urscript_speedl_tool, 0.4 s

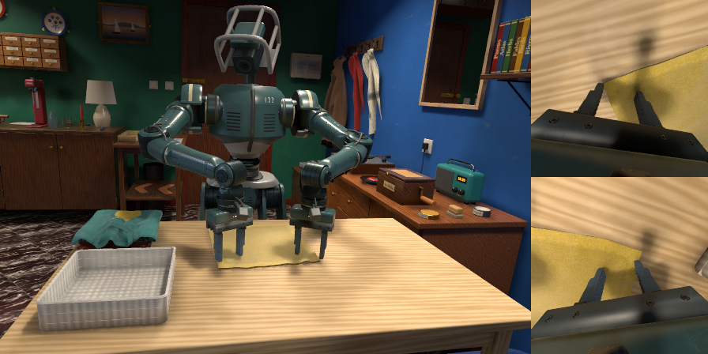R -72 404 821, 1 100 -2, -79 -1 -62, 51. L 139 405 857, 0 100 -2, -95 1 31, 55. Base. Camera 1229, 1 23 97, 100 -5 0

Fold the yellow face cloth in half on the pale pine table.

speedl(in_tool([-0.001, 0.012, -0.039, 0.00, 0.00, 0.00]), a=5) # right
rq_move(127) # right
speedl(in_tool([0.000, -0.011, -0.039, 0.00, 0.00, 0.00]), a=5) # left
rq_move(128) # left
set_base([0.000, 0.000, 0.000])
